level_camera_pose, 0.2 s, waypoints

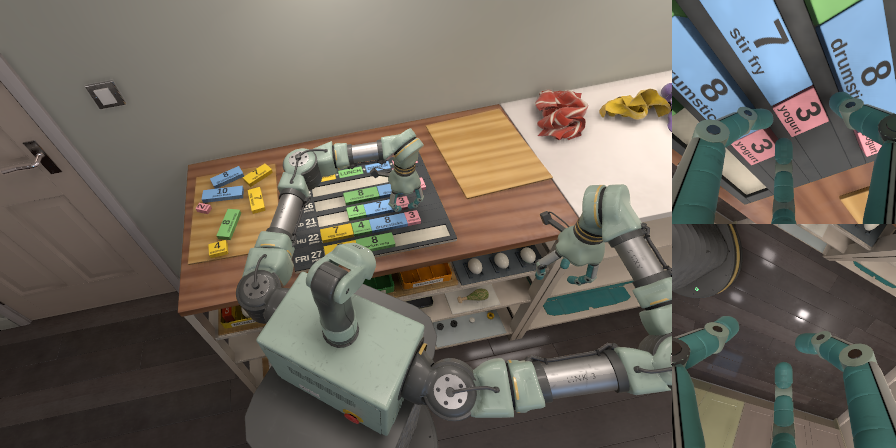R 440 876 498, 0 100 0, 100 0 10, 48, tips 0 -54 147, 18 11 147, -19 10 147. L 110 996 834, 1 100 1, -19 -1 98, 48, tips 0 54 146, 18 -10 147, -18 -11 147. Base. Camera 1041, -8 79 61, 99 10 0
R610719374500600500600500510048t500500500i500500500m500500500 L527749459501600501481499598048t500500500i500500500m500500500 B500500500

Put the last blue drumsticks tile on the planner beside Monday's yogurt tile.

Rt500500499i500500501 L512743464501600500481500598047 B500500499
